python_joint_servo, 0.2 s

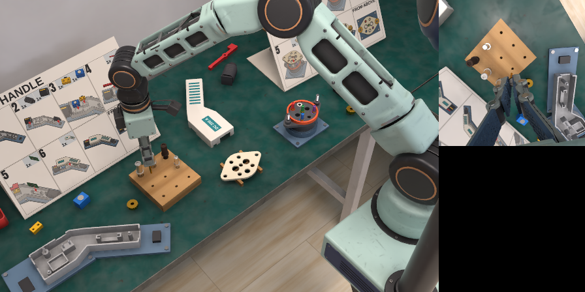R joints -11 51 29 79 -26 56 -21, 548 286 143, 1 0 -100, -91 40 -1, 6. Torso joints 379. Base. Camera -213 609 1116, 53 -37 -76, -62 -79 -4
arm.servo_j([-0.198, 0.882, 0.498, 1.385, -0.460, 0.981, -0.359])
arm.gripper.move(0.006)
torso.move(0.379)
base.move(0.000, 0.000, 0.000)

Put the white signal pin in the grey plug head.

arm.servo_j([-0.106, 0.787, 0.517, 1.480, -0.432, 0.988, -0.417])
arm.gripper.move(0.000)
